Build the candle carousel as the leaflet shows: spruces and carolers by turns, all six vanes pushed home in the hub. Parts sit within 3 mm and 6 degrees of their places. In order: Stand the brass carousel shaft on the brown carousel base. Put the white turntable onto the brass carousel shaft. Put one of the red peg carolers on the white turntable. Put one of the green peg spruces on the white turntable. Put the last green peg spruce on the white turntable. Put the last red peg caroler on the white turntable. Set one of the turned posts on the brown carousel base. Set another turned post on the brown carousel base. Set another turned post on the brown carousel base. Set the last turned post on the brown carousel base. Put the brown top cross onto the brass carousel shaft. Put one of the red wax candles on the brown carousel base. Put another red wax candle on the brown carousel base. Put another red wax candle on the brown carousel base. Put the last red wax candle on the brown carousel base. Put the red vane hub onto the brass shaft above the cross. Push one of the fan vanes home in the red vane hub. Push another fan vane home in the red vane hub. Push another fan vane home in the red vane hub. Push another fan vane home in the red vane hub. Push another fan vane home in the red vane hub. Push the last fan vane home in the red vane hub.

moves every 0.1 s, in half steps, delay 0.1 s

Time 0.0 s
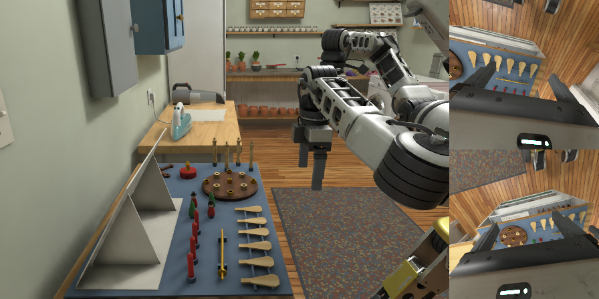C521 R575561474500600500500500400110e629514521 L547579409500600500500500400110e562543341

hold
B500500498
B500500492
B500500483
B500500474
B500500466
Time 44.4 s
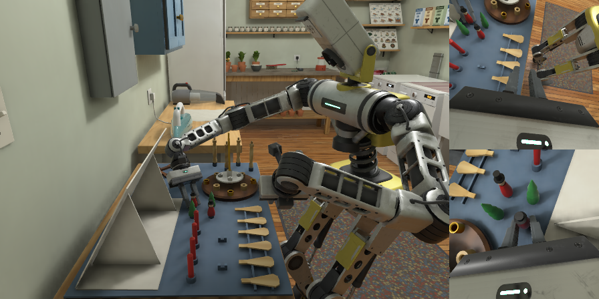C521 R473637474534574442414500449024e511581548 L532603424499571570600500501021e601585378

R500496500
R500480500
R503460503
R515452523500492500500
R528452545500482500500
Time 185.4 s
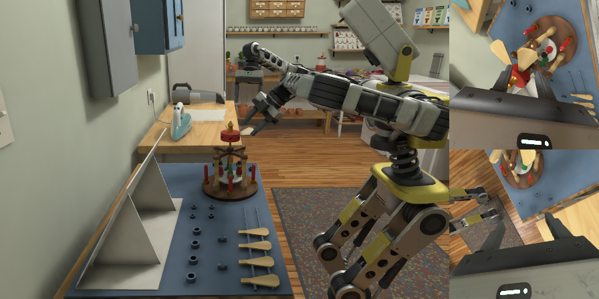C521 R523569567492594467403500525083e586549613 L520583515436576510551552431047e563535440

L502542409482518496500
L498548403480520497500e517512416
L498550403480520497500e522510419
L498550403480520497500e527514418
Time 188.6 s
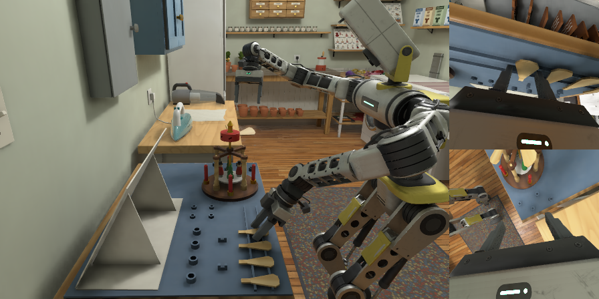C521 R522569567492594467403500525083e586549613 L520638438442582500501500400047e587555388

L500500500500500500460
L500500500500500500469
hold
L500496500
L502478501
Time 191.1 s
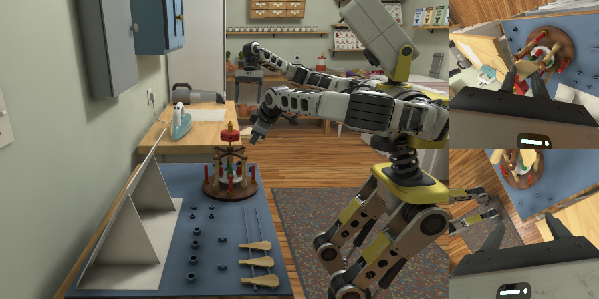C521 R522569567492594467403500525083e586549613 L524586500476576560463550422030e573540405

hold
hold
L490498503497502501500
L482498508496502505500
L481500510
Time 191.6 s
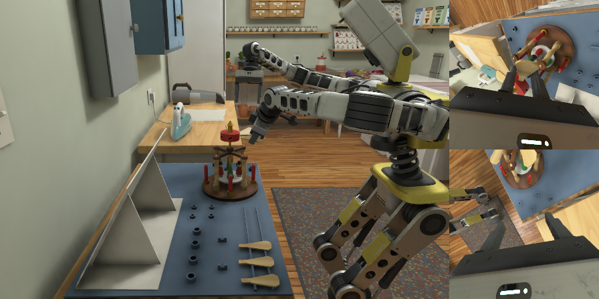C521 R522569567492594467403500525083e586549613 L522586501476577559461548422030e572540407

L486504510
L486502510
L486502510
L484502509499502497500
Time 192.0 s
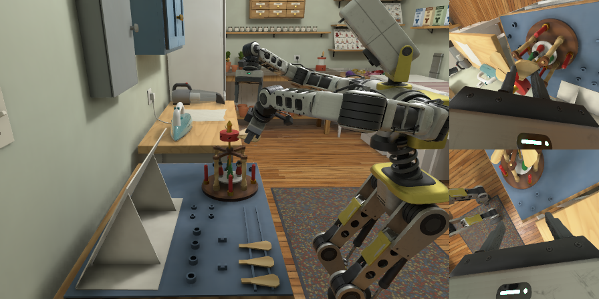C521 R522569567492594467403500525083e586549613 L519586503475577559461548421030e571540409

L484500509497500497500
L490498509499492497500e496484516
L498498510500484500500
L504500512500476500500
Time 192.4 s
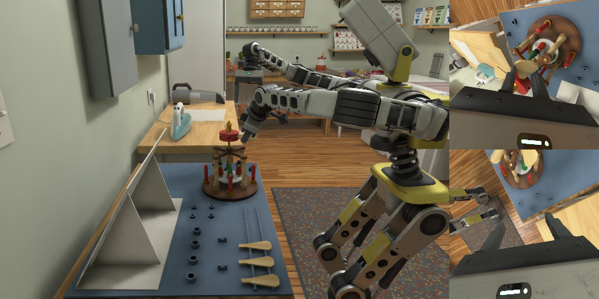C521 R522570567492594467403500525083e586549613 L517586505475578558465548420030e569539412

L506500517500468500500
L506500519500464500500
L506500519500462500500
L504500519500462500500
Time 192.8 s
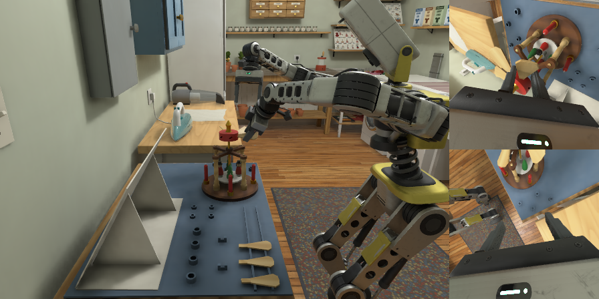C521 R522569567492594467403500525083e586549613 L518586508462578550484548414030e570532416

L503500520500462500500
L501500520501460498500
L501500520501460498500
L497500520500460500500
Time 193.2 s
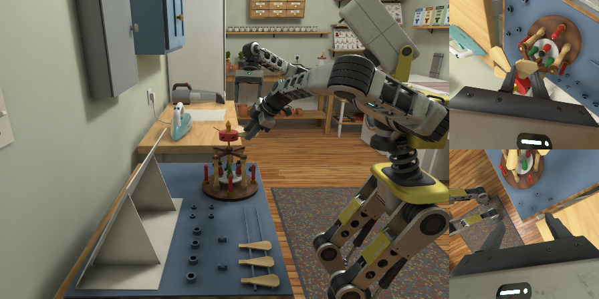C521 R522569567492594467403500525083e586549613 L518586513449578536512548413030e569523428

L495500519500462500500
L495500519500462500500e501482560
L495500519500462500500
L493500519500462500500
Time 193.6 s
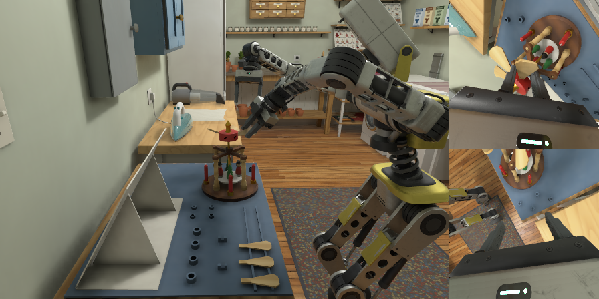C521 R522569567492594467403500525083e586549613 L517586517441578522533548419030e569521437

L494500517502466501500
L495500513502474501500
L497500507500482500500
hold
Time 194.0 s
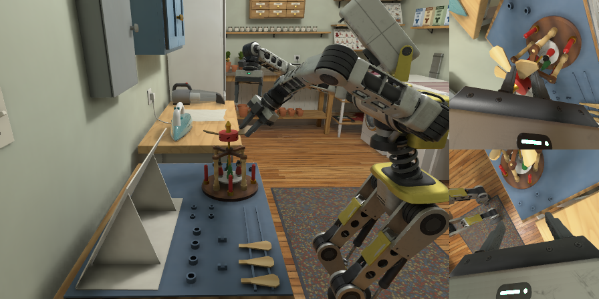C521 R522570567492594467403500525083e586549613 L516586520438578508551548428030e569520449

L499500502
L500500500500500500500
hold
L500500500500500500514
L500500500500500500511
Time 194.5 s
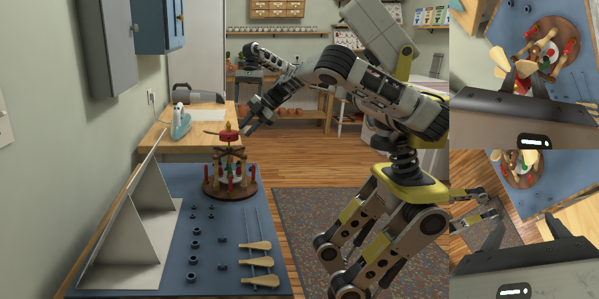C521 R522569567492594467403500525083e586549613 L516586520438578507552548430030e569520451

hold
hold
L502496501
L513482499
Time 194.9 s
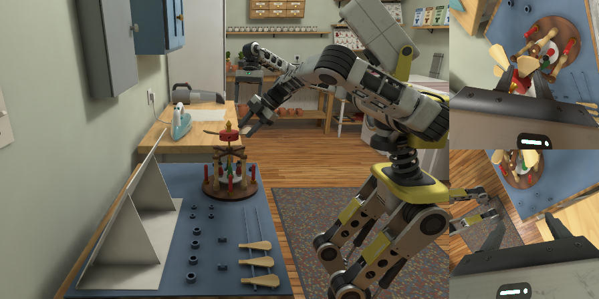C521 R522569567492594467403500525083e586549613 L516586520438578507552548430041e569520451

L524472492
L525482467496504500500
L516506440492510499500
L506530417487514499500
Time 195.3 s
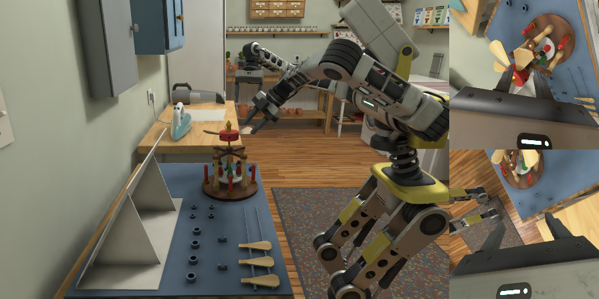C521 R523569567492594467403500525083e586549613 L520583514438578507550546426041e571516444

L500546404485516499500
L497552401484518498500e507508426
L498554399484518498500e510510427
L498552399484518498500e510514427
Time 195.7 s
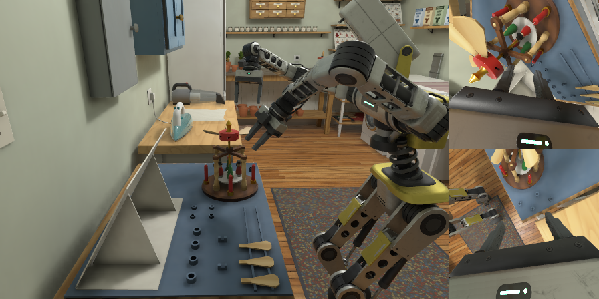C521 R522570567492594467403500525083e586550613 L520594493439579506540537416041e572518428

L498552399484516498500e511522425
L498554399484516498500e511544414
L498556399484518498500e516566401
L496552398485518501500e524582398
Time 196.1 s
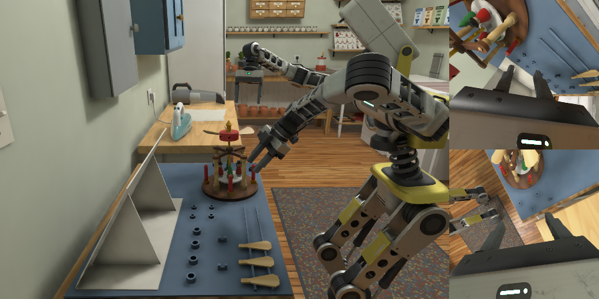C521 R522570567492594467403500525083e586549613 L520605471441581504529526408041e576527409

L496552398485516501500e533582408
L498552399484516498500e544568416
L497552401484516498500e548560430
L496552398483516500500e554556435
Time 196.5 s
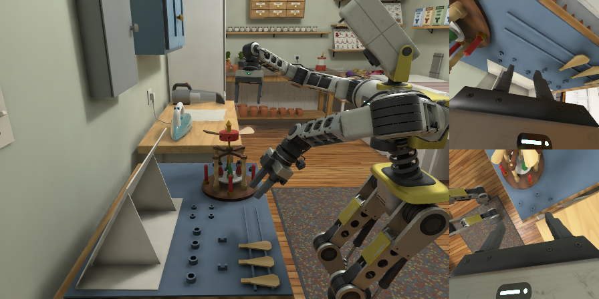C521 R522570567492594467403500525083e586549613 L520616450442581502517515403041e585542391

L496552398485518501500e558554443
L498552403485518499500e557542451
L498546409485516499500e548526465
L496536430487512499500e534524477
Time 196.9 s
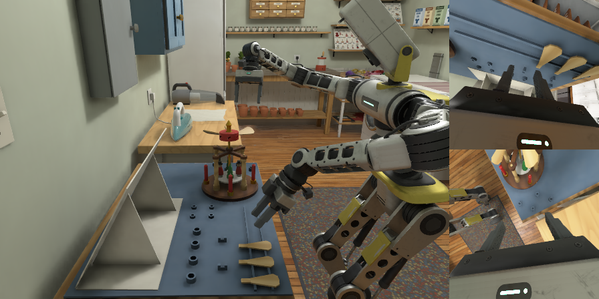C521 R522569567492594467403500525083e586549613 L520627429443582501504504400041e596551381

L499524452492508499500e525520484
L500512477
hold
hold
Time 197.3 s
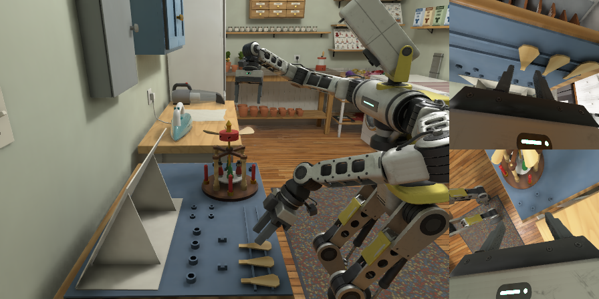C521 R522569567492594467403500525083e586549613 L520630422443582500501500400041e600554379

hold
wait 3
L500516500499500502506
L498534499
L498540499
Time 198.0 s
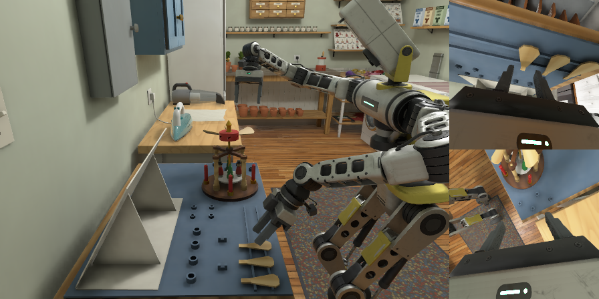C521 R523569567492594467403500525083e586549613 L520632422442582499501500400047e599555380

L500532500
L502518501
L500506500
hold
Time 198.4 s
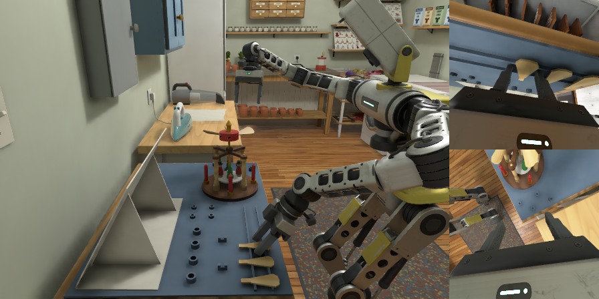C521 R522569567492594467403500525083e586549613 L520638422442582499501500400047e597557380

hold
L502500501501500498460
L502500501501500498460
L500500500500500500467
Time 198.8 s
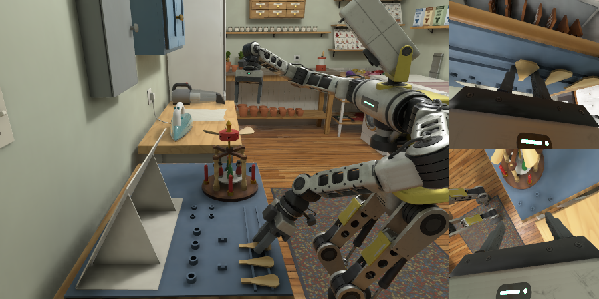C521 R522569567492594467403500525083e586549613 L520638422443582500501500400031e597557380

hold
L500496500
L500478500
L501458509501502498500
L501446537506506496500
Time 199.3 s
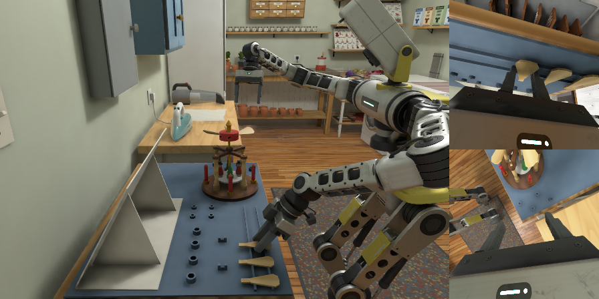C521 R522570567492594467403500525083e586549613 L520636422443582500501500400031e598557380

L502444567513512494500
L505444589515516493500
L507442601518518492500
L505440605518518492500e467470524
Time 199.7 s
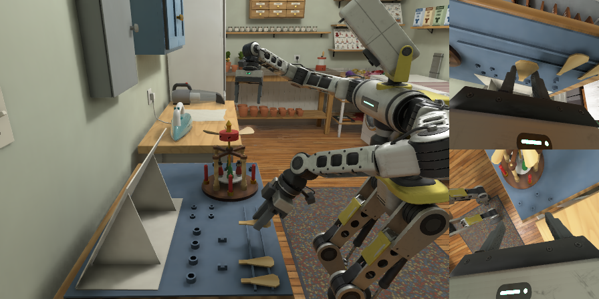C521 R522569567492594467403500525083e586549613 L520625435446584510493508401031e596552381

L506440603519520490500e466468528
L506440603519520490500e465472530
L506440603519518490500e464478533
L506440603518518492500e462480537
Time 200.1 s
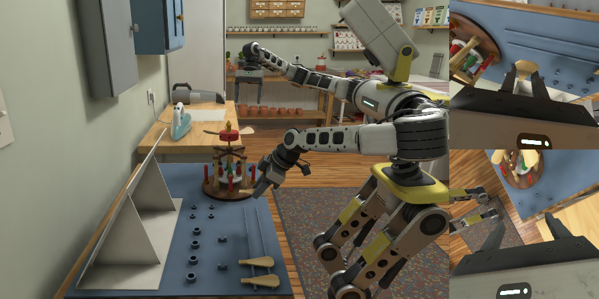C521 R522569567492594467403500525083e586549613 L521612457454584528481522404031e589546386

L507440601520518493500e464484540
L507438601520518493500e466484539
L507438601518520492500e465488542
L507440599518518492500e463494546
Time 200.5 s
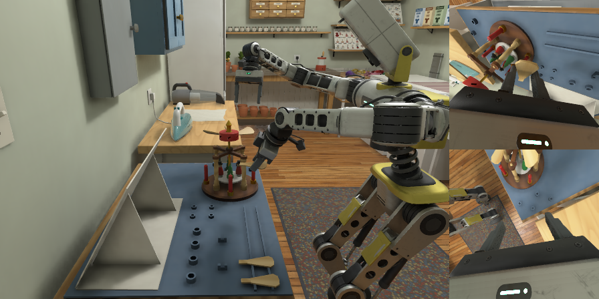C521 R522570567492594467403500525083e586549613 L522599479464582545470536411031e581542394

L507446590518516492500e469494544
L506458569513512494500
L504472546508510497500
L502486524505506498500
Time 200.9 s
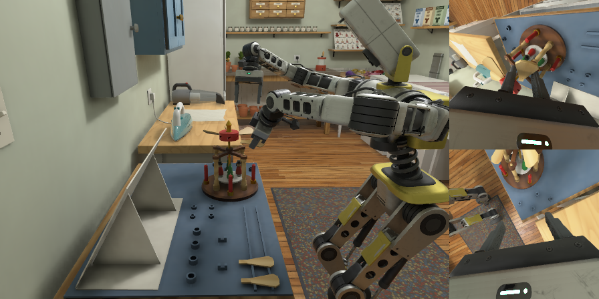C521 R522570567492594467403500525083e586549613 L523588497475578558463547420031e574540404

hold
hold
hold
hold
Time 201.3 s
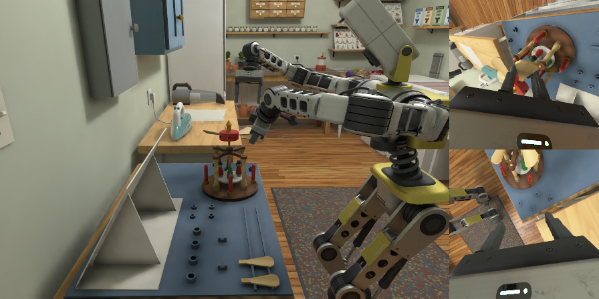C521 R522569567492594467403500525083e586549613 L523586500477576560461550422031e573541405

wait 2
L492496505494500498500
L483494511491500496500
L482496514493502497500
L483502511496500499500
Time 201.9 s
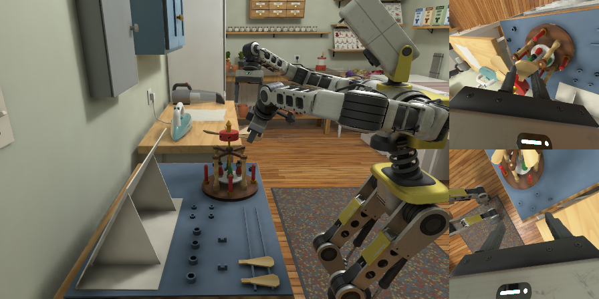C521 R522570567492594467403500525083e586549613 L521585502479579557462547420031e571540408

L485504507
L486504508
L486502510498500499500
L485500511499500497500
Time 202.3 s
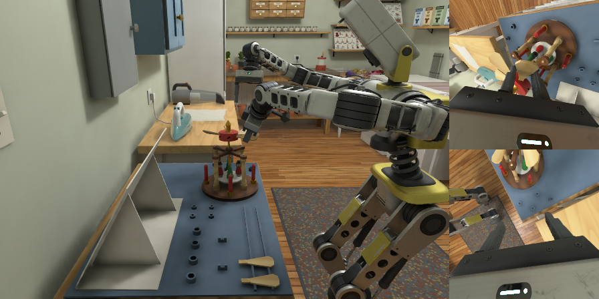C521 R522569567492594467403500525083e586549613 L518586504479580556462546420031e569540413

L488500510499494497500
L494500511499488497500
L501498513500478500500
L505500515500470500500
